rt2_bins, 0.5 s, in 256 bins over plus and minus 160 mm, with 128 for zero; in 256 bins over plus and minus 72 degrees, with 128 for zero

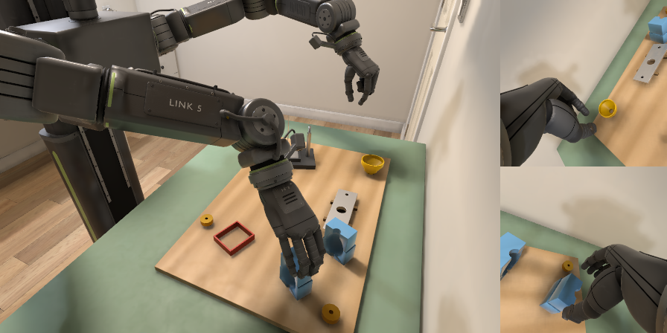R 651 -210 887, 0 0 -100, 84 -55 0, 63, tips 13 2 104, 18 77 105, 3 77 105, -10 78 102, -23 76 91. L 652 220 971, -1 0 -100, -92 40 0, 6, tips 13 -26 104, 13 -53 105, 5 -36 63, -8 -34 56, -18 -33 50. Base. Camera 736 -518 1261, -38 73 -57, 90 44 -4

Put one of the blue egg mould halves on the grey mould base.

0 128 128 111 128 128 127 56 128 128 128 128 128 128 128 128 128 128 128 128 128 128 128 128 128 128 128 128 128 236 128 128 128 128 128 128 128 128 128 128 128 128 128 128 128 128 128 128
